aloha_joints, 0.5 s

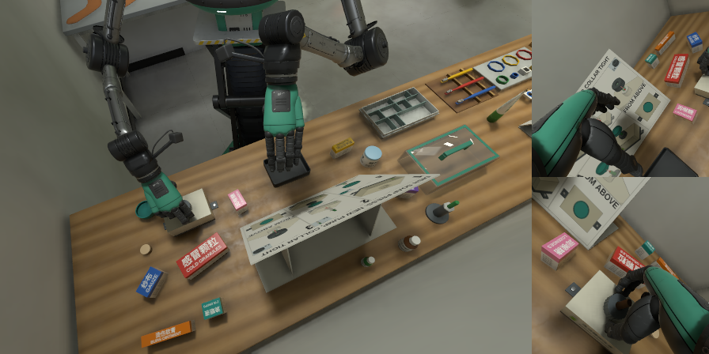R joints 27 34 -36 88 46 -56 -7, 524 -165 876, -1 -1 -100, 83 55 -1, 51, tips 15 13 124, 24 79 125, 6 79 126, -10 41 63, -21 39 57. L joints 34 28 -37 123 20 -102 46, 450 99 1066, -1 0 -100, -100 0 1, 96, tips 15 12 123, 21 -106 124, 4 -106 125, -13 -107 122, -28 -104 102. Torso joints 376. Base. Camera 764 99 1517, -46 -4 -89, 0 100 -4
[0.599, 0.482, -0.647, 2.144, 0.346, -1.780, 0.797, 1.00, 0.015, 0.012, 0.123, 0.021, -0.106, 0.124, 0.004, -0.106, 0.125, -0.013, -0.107, 0.122, -0.028, -0.104, 0.102, 0.469, 0.589, -0.621, 1.533, 0.795, -0.974, -0.129, 0.53, 0.015, 0.013, 0.124, 0.024, 0.079, 0.125, 0.006, 0.079, 0.126, -0.010, 0.041, 0.063, -0.021, 0.039, 0.057, 0.376, 0.000, 0.000, 0.000]

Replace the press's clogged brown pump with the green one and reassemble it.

[0.599, 0.482, -0.647, 2.144, 0.346, -1.779, 0.797, 1.00, 0.015, 0.012, 0.123, 0.021, -0.106, 0.124, 0.004, -0.106, 0.125, -0.013, -0.107, 0.122, -0.028, -0.104, 0.102, 0.360, 0.265, -0.533, 1.586, -0.153, -1.395, 1.018, 0.52, 0.015, 0.014, 0.124, 0.024, 0.079, 0.125, 0.006, 0.079, 0.125, -0.010, 0.040, 0.066, -0.021, 0.039, 0.060, 0.376, 0.000, 0.000, 0.000]
